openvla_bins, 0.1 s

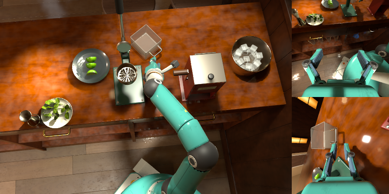R 41 -146 1152, 6 -50 86, 56 73 39, 21. L -241 355 893, 17 -60 79, 98 15 -10, 96. Camera 2132, 2 -28 -96

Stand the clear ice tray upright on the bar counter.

126 142 121 129 126 125 57 128 128 128 128 128 128 255
